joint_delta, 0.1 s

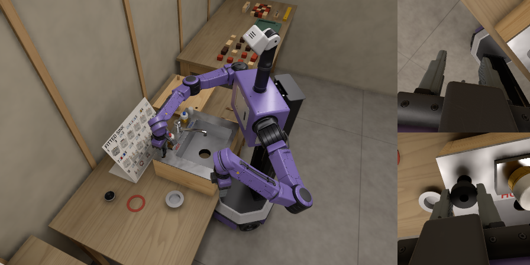R joints 88 -5 95 52 47 114 -126, 563 70 220, 0 0 -100, -57 -82 0, 38. L joints 153 101 53 128 -14 -157 100, 340 399 327, 0 0 -100, 0 -100 0, 51. Torso joints 764. Base. Camera 540 917 1323, -13 -64 -76, -98 20 0

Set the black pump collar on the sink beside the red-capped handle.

R496502500503499495503490 B500500500
